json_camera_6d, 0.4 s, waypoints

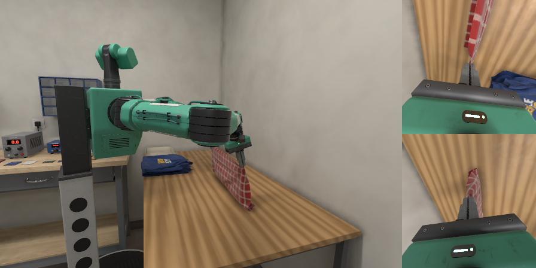R 189 136 868, 26 94 22, -93 30 -22, 3. L 73 83 1273, 25 94 23, -93 31 -22, 3. Base. Camera 477, 1 -99 -15
{"right": {"position": [0.189, 0.136, 0.868], "rotation": [0.278, 0.147, -0.949, -0.926, 0.305, -0.224], "gripper": 0.003}, "left": {"position": [0.073, 0.083, 1.273], "rotation": [0.280, 0.156, -0.947, -0.926, 0.305, -0.223], "gripper": 0.003}, "base": [0.000, 0.000, 0.000]}

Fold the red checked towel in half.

{"right": {"position": [0.152, 0.176, 0.863], "rotation": [0.279, 0.148, -0.949, -0.926, 0.303, -0.225], "gripper": 0.006}, "left": {"position": [0.035, 0.122, 1.269], "rotation": [0.280, 0.156, -0.947, -0.926, 0.304, -0.223], "gripper": 0.003}, "base": [0.000, 0.000, 0.000]}
